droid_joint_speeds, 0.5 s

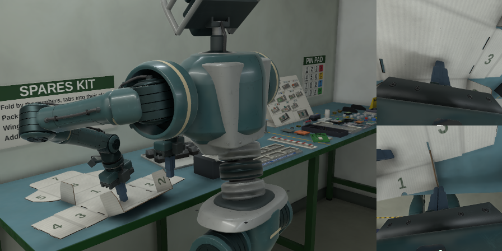R joints 76 36 -100 131 -111 84 -84, 285 -98 885, 1 0 -100, 1 -100 0, 0. L joints 79 26 -112 102 76 -52 81, 390 24 815, 1 -27 -96, 1 -96 27, 0. Torso joints 424. Base. Camera -562 891 1346, 60 -77 -22, -79 -61 -2

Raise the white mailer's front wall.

[0.09, -0.02, 0.11, -0.32, 0.19, -0.01, -0.33, 0.95, 0.00, 0.00, 0.00, 0.00, 0.00, 0.00, 0.00, 1.00, 0.000, 0.000, 0.000, 0.000]
